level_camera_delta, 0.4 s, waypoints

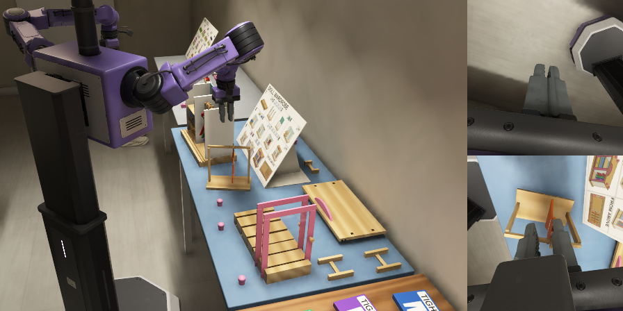R -23 709 1565, 1 100 0, 94 -1 33, 20. L -509 613 1883, 0 100 0, 42 0 -91, 4. Base. Camera 962, 0 49 87, 100 -1 0

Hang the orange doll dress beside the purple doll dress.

R528554449500546501500 L500500500500500500503
